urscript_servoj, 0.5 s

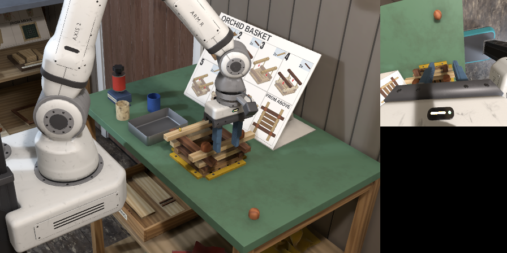R joints 33 11 129 0 40 62, 380 -209 144, 0 0 -100, -100 9 0, 44. Torso joints 492. Base. Camera -320 -975 828, 52 68 -53, 81 -59 3
servoj([0.5772, 0.1991, 2.2461, -0.0019, 0.6981, 1.0839])
rq_move(153)
set_torso([0.492])
set_base([0.000, 0.000, 0.0000])

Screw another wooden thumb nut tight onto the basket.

servoj([0.7486, 0.3535, 2.1136, -0.0026, 0.6784, 0.1116])
